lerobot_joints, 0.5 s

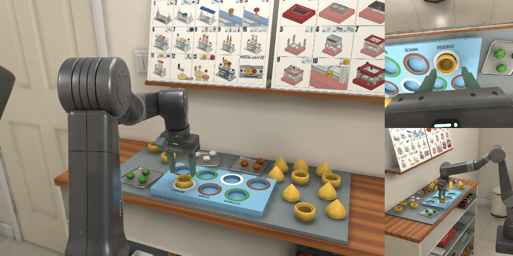R joints -5 28 76 -2 69 17, 589 -29 900, 13 -2 -99, 20 98 0, 58. Torso joints 266. Base. Camera -307 -278 1385, 91 22 -35, 22 -98 -4
{"j1.pos": -4.8, "j2.pos": 27.7, "j3.pos": 75.6, "j4.pos": -2.1, "j5.pos": 69.4, "j6.pos": 17.1, "grip.pos": 52, "t1.pos": 266.4, "forward.pos": 0.0, "left.pos": 0.0, "turn_left.pos": 0.0}

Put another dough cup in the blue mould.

{"j1.pos": -11.2, "j2.pos": 34.0, "j3.pos": 63.5, "j4.pos": -5.9, "j5.pos": 69.0, "j6.pos": 24.7, "grip.pos": 52, "t1.pos": 266.4, "forward.pos": 0.0, "left.pos": 0.0, "turn_left.pos": 0.0}
